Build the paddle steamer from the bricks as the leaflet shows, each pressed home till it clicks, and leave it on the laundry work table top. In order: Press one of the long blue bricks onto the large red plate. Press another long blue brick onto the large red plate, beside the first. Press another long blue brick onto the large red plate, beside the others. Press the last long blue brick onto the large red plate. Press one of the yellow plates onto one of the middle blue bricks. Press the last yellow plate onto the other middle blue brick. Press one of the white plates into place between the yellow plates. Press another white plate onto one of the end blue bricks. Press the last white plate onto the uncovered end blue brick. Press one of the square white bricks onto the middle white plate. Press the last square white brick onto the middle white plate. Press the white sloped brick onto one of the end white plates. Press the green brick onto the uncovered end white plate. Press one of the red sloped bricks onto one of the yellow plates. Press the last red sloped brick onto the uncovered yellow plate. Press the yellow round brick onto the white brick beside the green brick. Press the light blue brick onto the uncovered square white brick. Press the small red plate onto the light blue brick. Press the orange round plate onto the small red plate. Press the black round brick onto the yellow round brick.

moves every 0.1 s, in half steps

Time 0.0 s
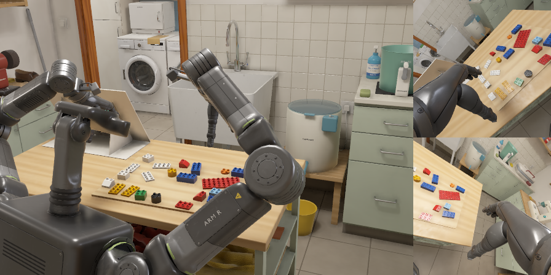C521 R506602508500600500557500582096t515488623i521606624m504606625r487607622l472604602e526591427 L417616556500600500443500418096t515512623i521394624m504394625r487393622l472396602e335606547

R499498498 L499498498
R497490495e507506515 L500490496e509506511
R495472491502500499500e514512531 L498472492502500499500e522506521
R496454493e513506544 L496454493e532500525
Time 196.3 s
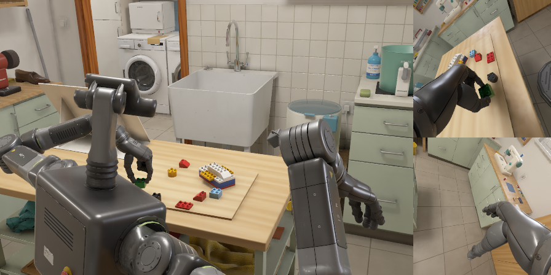C521 R556615420500600500587500549096t515488623i521606624m504606625r487607622l472604602e533622353 L442655554500600500400500508015t515476624i515435625m507457564r490459557l478459552e345629555

L576444553500474502500
L595466567500468502500
L600484570500464502500e590460557
L600496570500462500500e587462547
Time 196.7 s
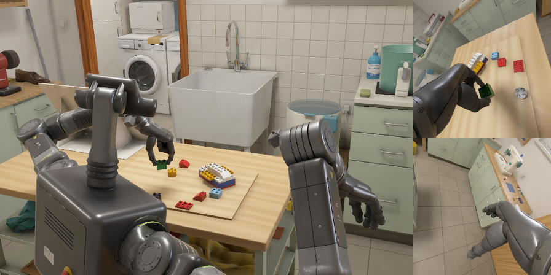C521 R556615421500600500587500549096t515488623i521606624m504606625r487607622l472604602e532622353 L458645566499600499401499489015t515476624i515435625m507456563r490458556l478458551e363621568

L600500570502462500500e593466541
L600502570502462500500e596468535
L600500572502464500500
L589502565502470500500
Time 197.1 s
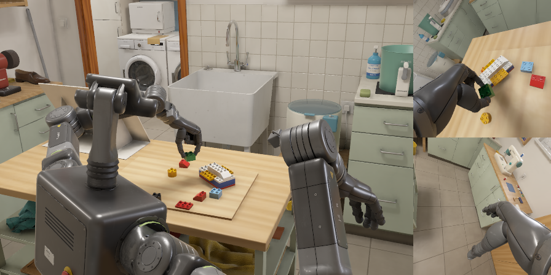C521 R556615421500600500587500549096t515488623i521606624m504606625r487607622l472604602e533622353 L482645583498600499409498459015t515476624i515435625m507456563r490458556l478458551e384614575

L574510555502476500500
L552522539502482500500
L531532527502488500500
L514532515502494498500
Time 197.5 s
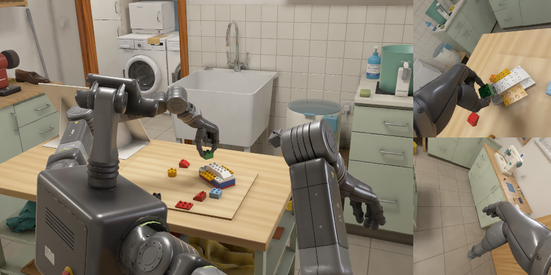C521 R557615421500600500587500549096t515488623i521606624m504606625r487607622l472604602e533622353 L495649591498600499415497447015t515476624i515435625m507456563r490458556l478458551e397613577

L502520504502498498500
L496510500
hold
hold
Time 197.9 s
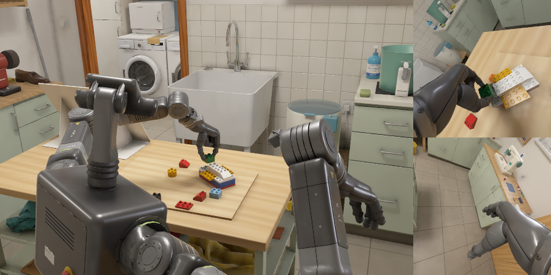C521 R556615421500600500587500549096t515488623i521606624m504606625r487607622l472604602e532622353 L495652592499600499416498446015t515476624i515435625m507456563r490458556l478458551e397615578

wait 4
L496496498
hold
hold
hold
L498504496
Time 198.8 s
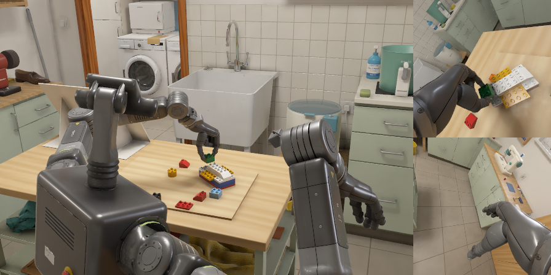C521 R556615421500600500587500549096t515488623i521606624m504606625r487607622l472604602e533622353 L495652592499600499416498446015t515476624i515435625m507456563r490458556l478458551e397615578

L497510494
L498514496
L500516498
L500514498e500498500
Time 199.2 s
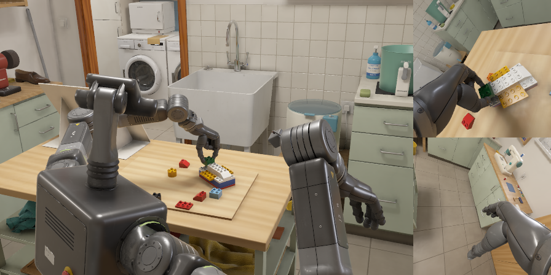C521 R556615421500600500587500549096t515488623i521606624m504606625r487607622l472604602e533622353 L495654591499600499416499446015t515476624i515435625m507456563r490458556l478458551e397616578

L500510498
hold
hold
hold
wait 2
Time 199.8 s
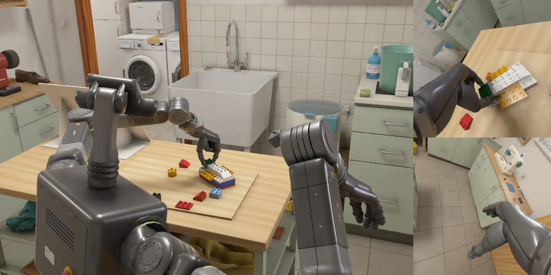C521 R556615421500600500587500549096t515488623i521606624m504606625r487607622l472604602e533622353 L496657591499600499416499446015t515476624i515435625m507456563r490458556l478458551e397615578

L498504498t502473491i504524492m500499499r499499499
L498512498t502472491i504525491
L498516500
L498522500
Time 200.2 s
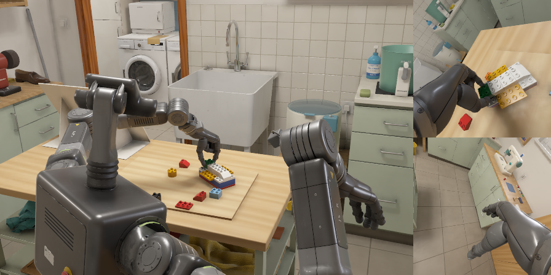C521 R556615420500600501587500549096t515488623i521606624m504606625r487607622l472604602e533622353 L496657591499600500416499446015t515475624i515435625m507455562r490457556l478458551e396616578

L498524500t503473491
L498520500
L498522500
L498524500
Lt503474492i505527490
hold
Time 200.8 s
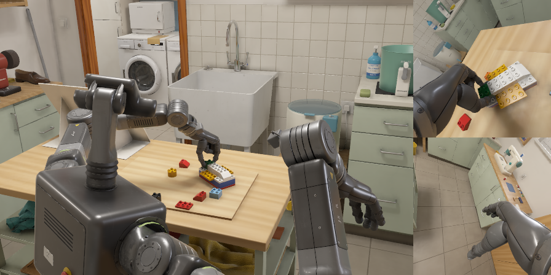C521 R556615420500600501587500549096t515488623i521606624m504606625r487607622l472604602e533622353 L496658591500600500416500446015t515475624i515435625m507455562r490457556l478458551e396616578

hold
L498512498t501487497i501514496
L500502498t499500500i499500500
L500502498t499501500i499499500
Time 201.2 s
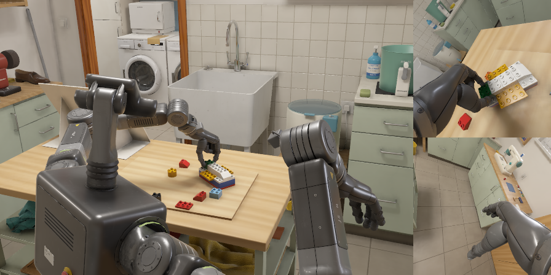C521 R556615420500600500587500549096t515488623i521606624m504606625r487607622l472604602e533622353 L495658591499600499416499446016t515476624i516434626m507455562r490457556l478458551e396616578

Lt499501500i499499500
L498498500t500501500i499498500
L498492500t500502500i499498500
L498482500t500504500i499494500m500501504r500501504l501502502
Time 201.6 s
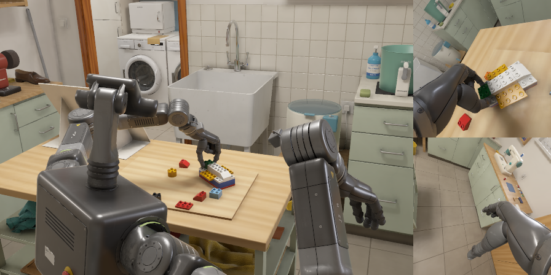C521 R556615421500600500587500549096t515488623i521606624m504606625r487607622l472604602e533622353 L495658591499600499416498446020t515478624i515431626m507455562r490457556l478458551e397616578

L496470500t500502500i500497500m500501506l501502503
L489456507500494500500t500503500i500496500m499500506r501503504l500502506
L476452517500484500500t500501500m499500506r500501505
L452466537500466500500m500501505r500501505l500500503
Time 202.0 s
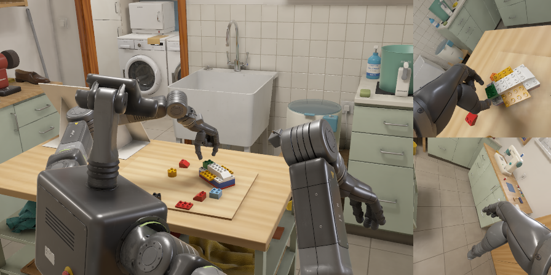C521 R557615421500600500587500549096t515488623i521606624m504606625r487607622l472604602e533622353 L494651592499600499417498444025t515481624i515427626m506455569r490460561l478461556e395614577

L431486555500452500500m500500502r500499503l501500502e461494494
L426500562500446498500m500500502r500500502l501500502e461498494
L429508557502446500500m500500502r500500502e469504495
L439524548502450500500e476510496
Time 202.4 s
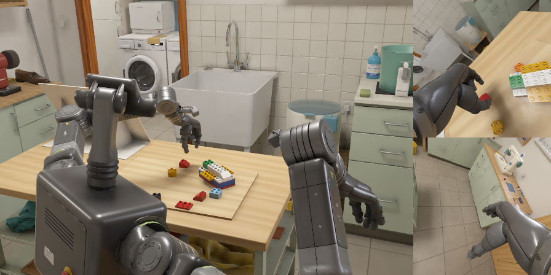C521 R556615421500600500587500549096t515488623i521606624m504606625r487607622l472604602e533622353 L479650605500600499446499416025t515481624i515425626m506456573r490460565l479461559e387614576

L452534539502456500500
L466542526500466500500
L481542514500476502500
L492532505500486502500
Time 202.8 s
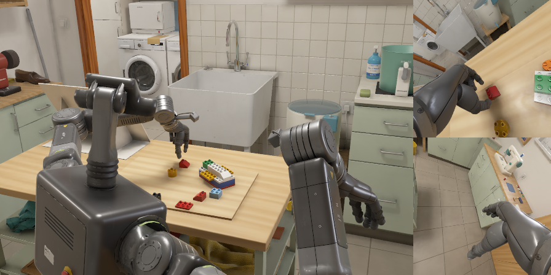C521 R556615421500600500587500549096t515488623i521606624m504606625r487607622l472604602e532622353 L471658611500600499470499405025t515481624i515425626m506456574r490460566l479461560e385617576

L498520500500492500500
hold
hold
hold
hold
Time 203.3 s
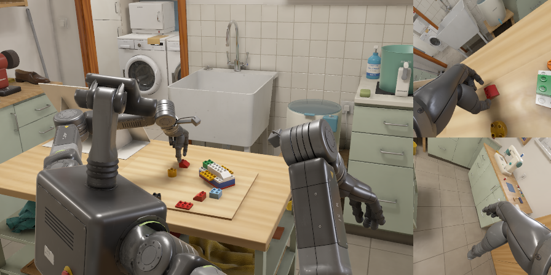C521 R556615421500600500587500549096t515488623i521606624m504606625r487607622l472604602e532622353 L471661611500600499473499404025t515481624i515425626m506456574r490460566l479461560e385617576

hold
hold
L500510500502500500500
L502520498
L500524498
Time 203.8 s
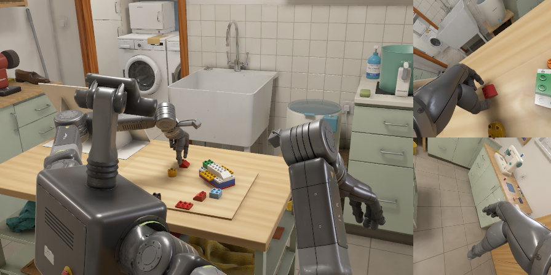C521 R556615421500600500587500549096t515488623i521606624m504606625r487607622l472604602e532622353 L471663611500600500473500404025t515481624i515425626m506456574r490460566l479461560e386618576

L500518500t501497500i500504499
L498510500t501495500i500506499
Li500505500
Lt500496500i500504500
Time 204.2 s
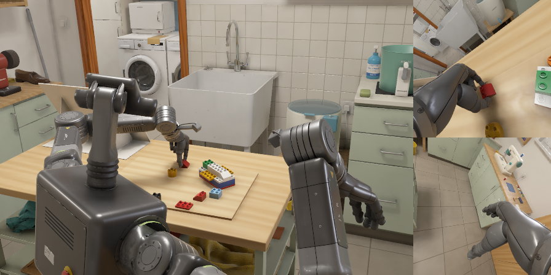C521 R556615421500600500587500549096t515488623i521606624m504606625r487607622l472604602e532622353 L471666611500600500473500404018t515477624i515431625m506456574r490460566l479461560e386619576

Lt500497500i500504500
Lt500496500i500505500
Li500504499
Lt501489497i502511497m500500498r500500497l500500498
Lt501481494i503518494m500500497
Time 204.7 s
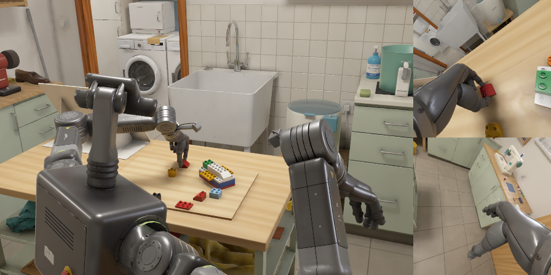C521 R556615421500600500587500549096t515488623i521606624m504606625r487607622l472604602e532622353 L471666611500600500473500404015t516475624i516433625m506456573r490460565l479461558e386619576

Lt502479494i503519494m500500497r500500497l501500497
Li502520493m500500497r500500497
Lm500500497r500500497l501499497
Lm500500497r500500497
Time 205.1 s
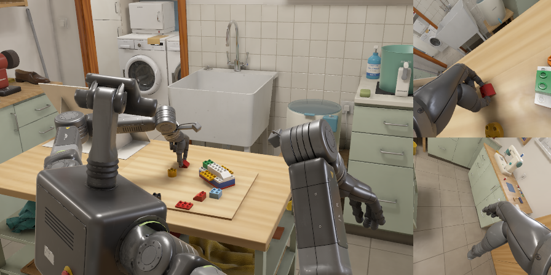C521 R556615421500600500587500549096t515488623i521606624m504606625r487607622l472604602e532622353 L471666611500600500473500404014t516474624i515434625m507456569r490460561l479460555e386619576

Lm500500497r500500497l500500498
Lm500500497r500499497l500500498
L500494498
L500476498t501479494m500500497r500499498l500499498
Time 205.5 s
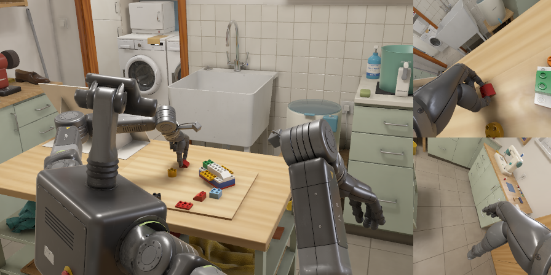C521 R556615421500600500587500549096t515488623i521606624m504606625r487607622l472604602e532622353 L471665611500600500473500404014t516474624i515434625m507456566r490459558l479460553e386619576

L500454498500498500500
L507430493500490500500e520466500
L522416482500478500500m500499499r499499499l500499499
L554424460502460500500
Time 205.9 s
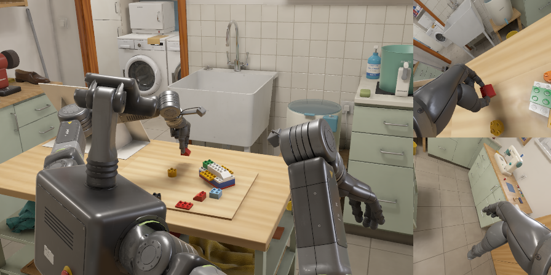C521 R556615421500600500587500549096t515488623i521606624m504606625r487607622l472604602e532621353 L475650609500600500485500401014t515474624i515434625m507455563r490458556l478459551e390613576

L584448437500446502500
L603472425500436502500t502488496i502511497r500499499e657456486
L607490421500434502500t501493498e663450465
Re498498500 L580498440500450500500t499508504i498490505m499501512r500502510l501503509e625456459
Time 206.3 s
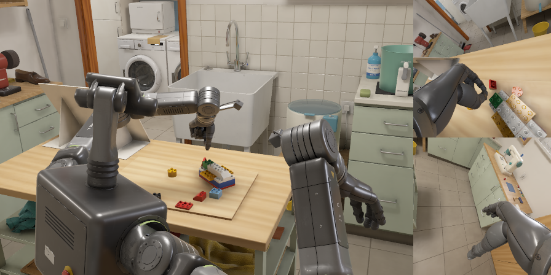C521 R557615421500600500587500549096t515488623i521606624m504606625r487607622l472604602e532621353 L496645593499600500529500404000t516460621i517448622m507455563r490458556l478459551e421603573

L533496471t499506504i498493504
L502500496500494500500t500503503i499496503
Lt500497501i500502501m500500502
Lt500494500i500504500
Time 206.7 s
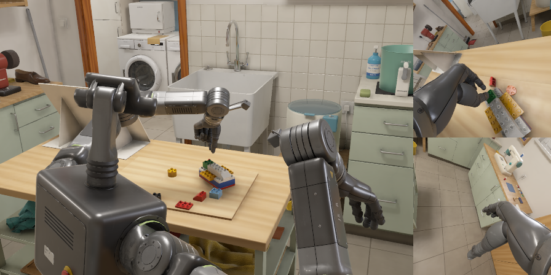C521 R556615421500600500587500549096t515488623i521606624m504606625r487607622l472604602e532621353 L498645592499600500535501406000t515464625i516443626m506456574r490460566l479462560e428600570

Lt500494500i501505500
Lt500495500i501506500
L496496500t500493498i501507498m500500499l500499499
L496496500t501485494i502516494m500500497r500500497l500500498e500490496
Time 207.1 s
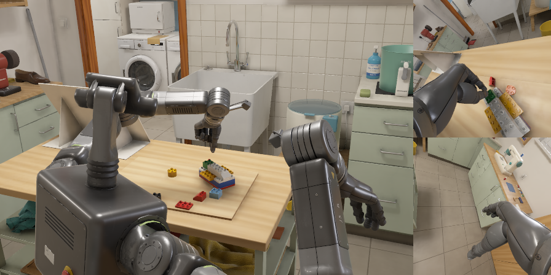C521 R557615420500600500587500549096t515488623i521606624m504606625r487607622l472604602e532621352 L498645592499600500535501406000t515458625i516448626m506457574r490460566l479461559e428600570

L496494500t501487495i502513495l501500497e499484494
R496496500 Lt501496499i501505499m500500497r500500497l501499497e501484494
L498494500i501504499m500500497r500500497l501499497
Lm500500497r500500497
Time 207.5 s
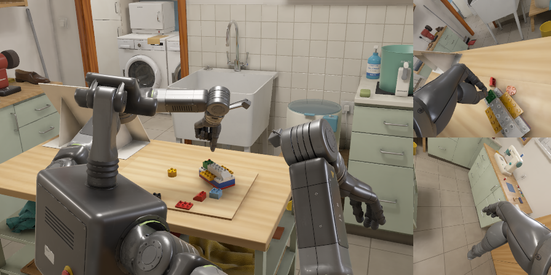C521 R556615421500600500587500549096t515488623i521606624m504606625r487607622l472604602e532621352 L498644592499600500535501406000t515459625i517448626m506457570r490460562l479460556e428597569

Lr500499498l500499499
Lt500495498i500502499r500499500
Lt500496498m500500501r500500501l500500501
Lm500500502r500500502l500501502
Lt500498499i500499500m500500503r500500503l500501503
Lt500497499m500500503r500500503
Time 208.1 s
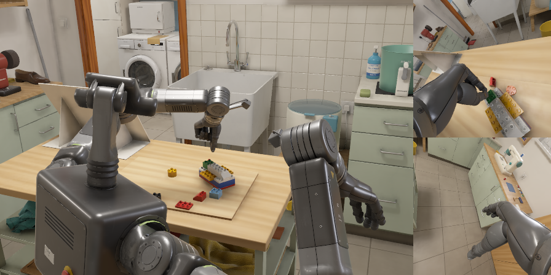C521 R556615421500600500587500549096t515488623i521606624m504606625r487607622l472604602e532621352 L498645592499600500535501406000t514461625i517450625m506457571r490459563l478461557e428598569

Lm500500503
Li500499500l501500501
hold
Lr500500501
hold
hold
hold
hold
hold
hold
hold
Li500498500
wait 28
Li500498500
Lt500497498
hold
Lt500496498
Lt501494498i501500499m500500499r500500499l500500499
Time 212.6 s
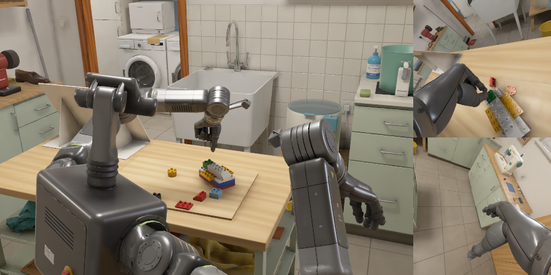C521 R556615421500600500587500549096t515488623i521606624m504606625r487607622l472604602e532621352 L498645592499600500535501406000t514461624i517450625m506457573r490459565l479461559e428598569

Lm500500497r500500498l500500498
L494498505502502496500t500499500i500496501m500500498
L489498513503506490500t500511501i499484503m500500501r500500501l500500501
L486498520506512481500t500522500i498473502m500500503r500500502
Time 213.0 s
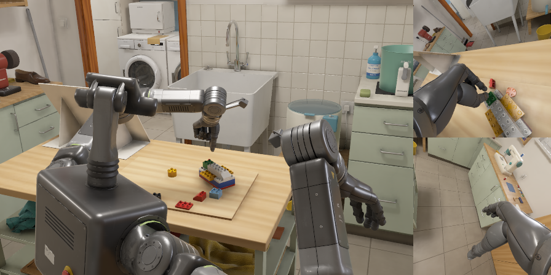C521 R557615420500600500587500549096t515488623i521606624m504606625r487607622l472604602e532621352 L498645593503600502533501406000t515464624i518447626m506457571r490459564l479461557e425598570

L482500524507516473500t500522500i497473500m500500503r500500502l500500502
L481500526507520467500t500513499i498485497
L481500528506524463500i499494498
L481504528506526459500
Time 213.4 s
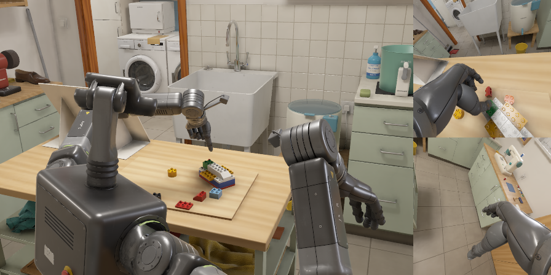C521 R556615421500600500587500549096t515488623i521606624m504606625r487607622l472604602e532621352 L495645599529596505516500401030t515484624i515422626m506457574r490459566l479461559e409603575

L481508526506524459500t500499500i500501500
L481514526504524459500
L484520522500526460500e409546497
L486524518498524460500e421544492
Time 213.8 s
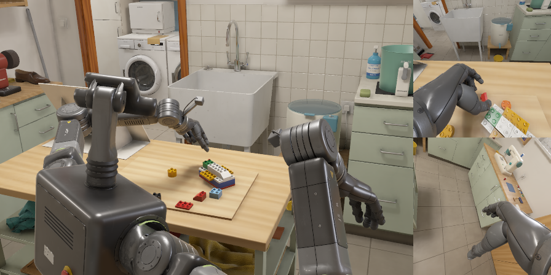C521 R556615421500600500587500549096t515488623i521606624m504606625r487607622l472604602e532621352 L493648604556583498498499400028t515483624i515423626m506457574r490459566l479461559e389612576

L487528511498522464500e431542489
L491532507497516472500e453534491
L496532502498512480500t500499501i499501500
L498530500499506488500
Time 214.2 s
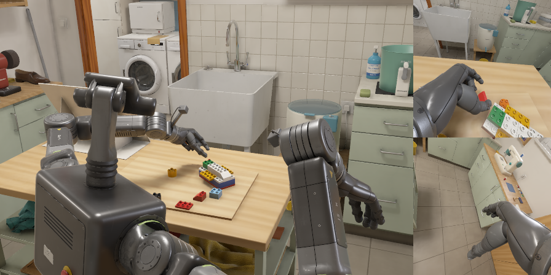C521 R556615421500600500587500549096t515488623i521606624m504606625r487607622l472604602e532621352 L492655605569571490486500401028t515483624i515423626m506457574r490459566l479461559e378620574

L498522500i500501500
L498512500
hold
hold
hold
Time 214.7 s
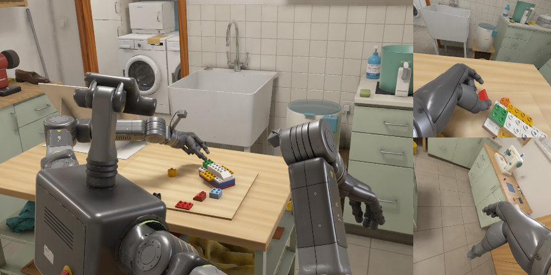C521 R556615421500600500587500549096t515488623i521606624m504606625r487607622l472604602e532621352 L492657605570570490487499401027t515482625i515424626m506457574r490459566l479461559e377621574

L500506498
L500516498500502498500
L500524498
L498526500
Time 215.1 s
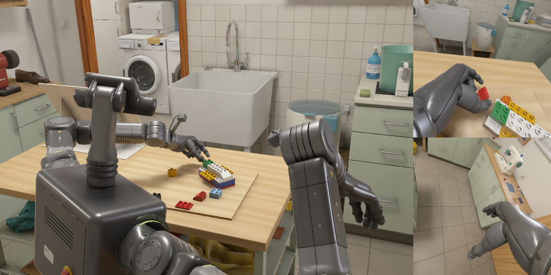C521 R556615421500600500587500549096t515488623i521606624m504606625r487607622l472604602e532621352 L492661605571570489486499401027t515482625i515424626m506457574r490459566l479461559e377622574

L500524500
L500520500
L498514500
L498508500t500497500i500503500
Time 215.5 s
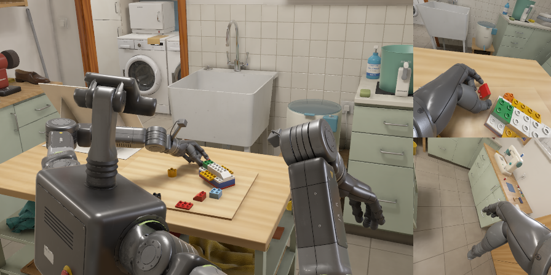C521 R556615421500600500587500549096t515488623i521606624m504606625r487607622l472604602e532621352 L493665605571570489486499401027t515482625i515424626m506457574r490459566l479461559e377624574

Lt500495500i500506500
Lt500495500
Lt500495500i500506500
Lt500495500i500506500
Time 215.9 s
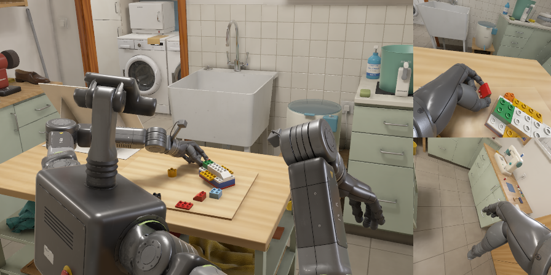C521 R556615421500600500587500549096t515488623i521606624m504606625r487607622l472604602e532621352 L492666605571570489486499401017t515476625i515430626m506457574r490459566l479461559e377624574

Lt500495500i500506500
Lt500498499i500503499
Lt501493498i501507498m500500499r500500499
Lt501487497i501512497m500500497r500500497l500500497
Lt501484496i502515496l501500497
